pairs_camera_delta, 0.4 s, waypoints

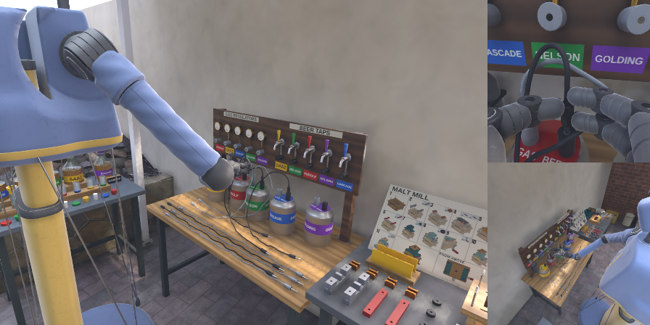R 8 22 1796, 61 -2 79, 77 24 -59, 5, tips 0 -16 159, 15 8 160, -15 14 160. Base. Camera 845, 2 -95 -31

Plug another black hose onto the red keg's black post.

position x=-2 y=+21 z=+6 rotation rx=-0.1 ry=+0.0 rz=+0.1 grip=-5 thumb thumb_x=+0 thumb_y=+24 thumb_z=-18 index index_x=+0 index_y=-20 index_z=-13 middle middle_x=+0 middle_y=-21 middle_z=-12 | base forward=+0 left=+0 turn_left=+0.0
